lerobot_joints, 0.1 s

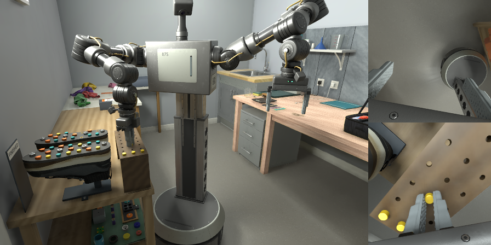R joints 100 8 -113 95 -67 8 -97, 510 -72 172, 0 0 -100, -100 -8 0, 13. L joints -12 122 5 120 -66 23 130, 366 516 328, 0 0 -100, 0 -100 0, 110. Torso joints 802. Base. Camera 1236 421 569, -89 -31 -34, -33 95 -1
{"right_j1.pos": 100.0, "right_j2.pos": 7.9, "right_j3.pos": -113.3, "right_j4.pos": 95.4, "right_j5.pos": -67.2, "right_j6.pos": 7.7, "right_j7.pos": -97.4, "right_grip.pos": 12, "left_j1.pos": -11.7, "left_j2.pos": 122.3, "left_j3.pos": 5.3, "left_j4.pos": 120.0, "left_j5.pos": -66.3, "left_j6.pos": 23.0, "left_j7.pos": 129.8, "left_grip.pos": 100, "t1.pos": 802.5, "forward.pos": 0.0, "left.pos": 0.0, "turn_left.pos": 0.0}

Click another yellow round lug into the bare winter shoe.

{"right_j1.pos": 100.3, "right_j2.pos": 8.1, "right_j3.pos": -113.1, "right_j4.pos": 95.8, "right_j5.pos": -67.4, "right_j6.pos": 7.9, "right_j7.pos": -97.2, "right_grip.pos": 0, "left_j1.pos": -11.6, "left_j2.pos": 122.3, "left_j3.pos": 5.2, "left_j4.pos": 120.0, "left_j5.pos": -66.3, "left_j6.pos": 23.0, "left_j7.pos": 129.7, "left_grip.pos": 100, "t1.pos": 802.5, "forward.pos": 0.0, "left.pos": 0.0, "turn_left.pos": 0.0}
